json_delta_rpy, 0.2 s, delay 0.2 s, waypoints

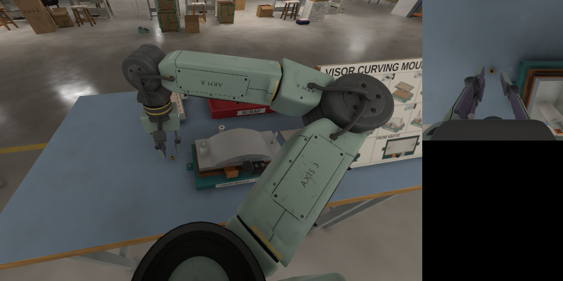R 564 56 902, 0 1 -100, 0 -100 -1, 32. Base. Head -10 48. Camera 234 -14 1285, 66 -12 -74, -17 -98 0

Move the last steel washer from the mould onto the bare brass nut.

{"arm": {"position": {"x": -18.5, "y": -47.5, "z": 80.0}, "rotation": {"roll": -0.1, "pitch": 0.1, "yaw": 0.0}, "grip": 0.32}, "base": {"forward": 0.4, "left": -0.4, "turn_left": 0.0}, "head": {"pan": 0.8, "tilt": -0.2}}
